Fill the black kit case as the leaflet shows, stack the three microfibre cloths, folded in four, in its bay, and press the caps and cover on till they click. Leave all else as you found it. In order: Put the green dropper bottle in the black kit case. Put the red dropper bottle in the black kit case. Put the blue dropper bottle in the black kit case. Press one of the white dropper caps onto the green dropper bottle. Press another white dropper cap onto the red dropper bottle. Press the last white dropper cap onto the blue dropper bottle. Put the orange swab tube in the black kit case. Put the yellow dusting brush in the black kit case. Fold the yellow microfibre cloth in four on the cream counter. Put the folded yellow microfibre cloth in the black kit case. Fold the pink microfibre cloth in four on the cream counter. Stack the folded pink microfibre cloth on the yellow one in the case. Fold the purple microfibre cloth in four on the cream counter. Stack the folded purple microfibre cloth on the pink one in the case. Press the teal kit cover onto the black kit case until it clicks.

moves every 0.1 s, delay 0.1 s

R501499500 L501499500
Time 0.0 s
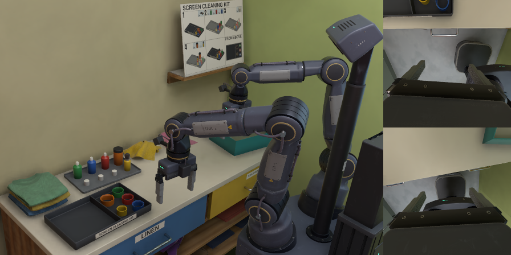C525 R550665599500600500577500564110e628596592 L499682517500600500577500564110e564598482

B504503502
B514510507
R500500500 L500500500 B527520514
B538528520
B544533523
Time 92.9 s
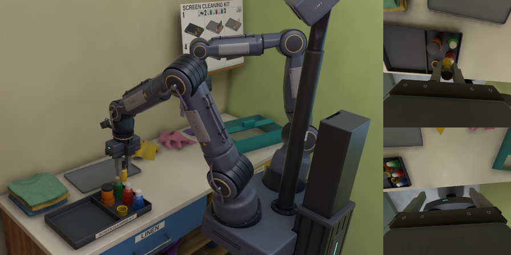C525 R512645599500600500570500571110e590576600 L454686549500600500570500572025e501582505

L502500474
L503501479
L502501483
L502503489
L502506493
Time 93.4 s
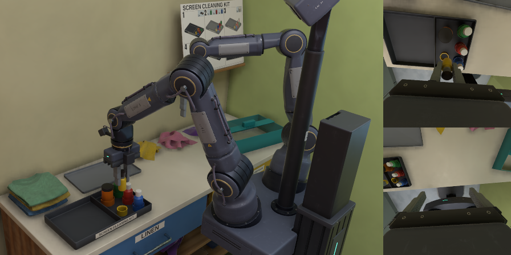C525 R512645599500600500570500571110e590576600 L455687539500600500570500572025e505581501

L502512494
L502516494
L501518495
L501519496
L502518497
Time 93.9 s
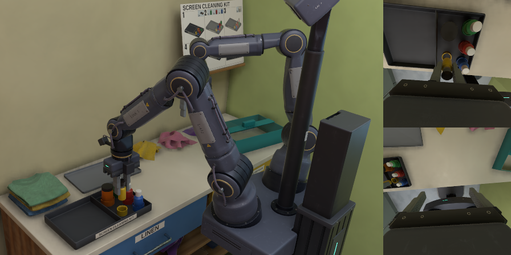C525 R512645599500600500570500571110e590576600 L455696536500600500570500572025e501582503

L502515498
L501512500
L501511500
L501510500
L501509500
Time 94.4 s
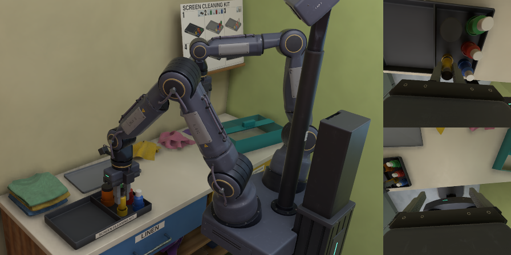C525 R512645599500600500570500571110e590576600 L455703535500600500570500572025e496584506

L501508500
L502508499
L502507500
L501506500
L501504500
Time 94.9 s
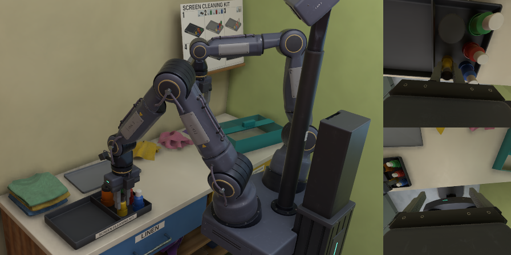C525 R512645599500600500570500571110e590576600 L455707535500600500570500572025e493586507

L501502500
hold
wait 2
R499502502500500500460 L501500500500500500490
R496505504500500500460 L501499500500500500513
R493509508500501500460
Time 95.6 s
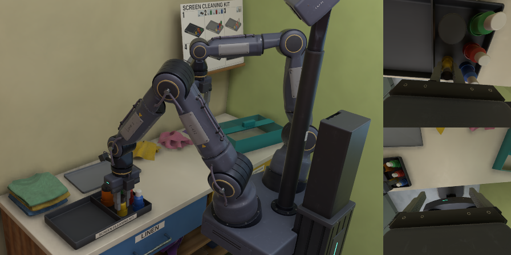C525 R512646600500600500570500571110e589577600 L455708535500600500570500572025e493586507

R489514511500502500500
R485519515
R482522517500502501460
R480526520500503501460
R478528521500503500461 L501498500
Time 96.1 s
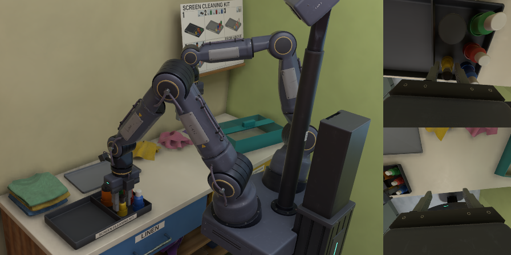C525 R504655607500600500572500569070e579580602 L455708535500600500570500572038e493586507

R477531523500502500500 L501494500
R476532523500502501500 L501488500
R476533524500503501500 L502479500
R475534524501503501500 L502473500
R476535523501503500500 L502470500
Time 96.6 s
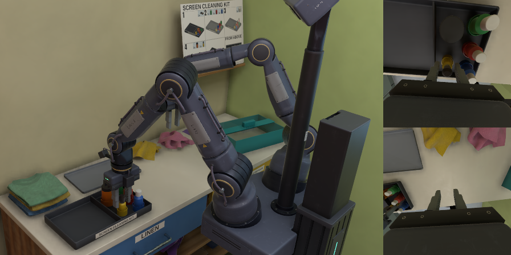C525 R490672619500600500576500565032e562590606 L455701535500600500570500572038e499583504

R478534521500502500500 L501471500500500500522
R480533520500502501500 L501472501
R482530518 L501474502
R485528515500501501500 L502473504
R488527512 L501473505
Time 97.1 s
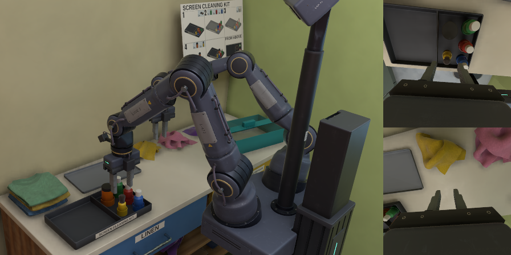C525 R479690629500600500578500563032e549604611 L455687536500600500569500572060e507580500

R491525509 L501474506
R493524508 L501477506
R494524507 L501483504
R495525507 L501488503
R496523506
